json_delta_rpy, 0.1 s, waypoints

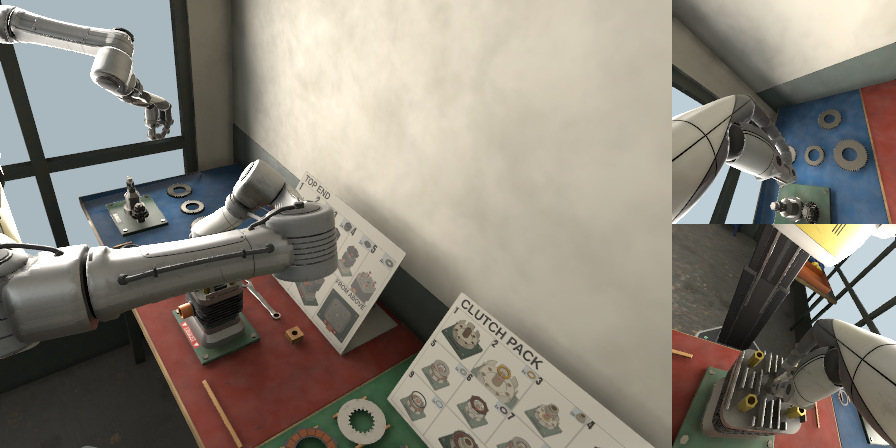R 460 12 1046, -1 -1 -100, -95 30 1, 0, tips 17 40 134, 18 61 134, 7 48 68, -11 47 60. L 503 439 1170, 0 0 -100, -87 -50 0, 0, tips 19 -45 122, 20 -58 124, 7 -47 74, -11 -45 65. Base. Camera 155 -748 1757, 53 62 -58, 80 -59 11

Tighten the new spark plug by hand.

{"right": {"position": {"x": -0.2, "y": 0.3, "z": -7.4}, "rotation": {"roll": -0.1, "pitch": -0.2, "yaw": -18.8}, "grip": 0.01, "thumb": {"thumb_x": 5.8, "thumb_y": 41.0, "thumb_z": -22.5}, "index": {"index_x": 7.3, "index_y": -36.9, "index_z": -22.1}, "middle": {"middle_x": -0.1, "middle_y": 0.0, "middle_z": 0.8}, "ring": {"ring_x": 0.0, "ring_y": 0.1, "ring_z": 0.0}}, "left": {"position": {"x": 0.7, "y": -0.3, "z": -0.2}, "thumb": {"thumb_x": -0.1, "thumb_y": -2.7, "thumb_z": -0.8}, "index": {"index_x": 0.2, "index_y": 2.2, "index_z": -0.7}, "middle": {"middle_x": -0.1, "middle_y": -0.1, "middle_z": 0.1}, "ring": {"ring_x": -0.6, "ring_y": 0.8, "ring_z": 1.3}}, "base": {"forward": 0.0, "left": 0.1, "turn_left": 0.0}}
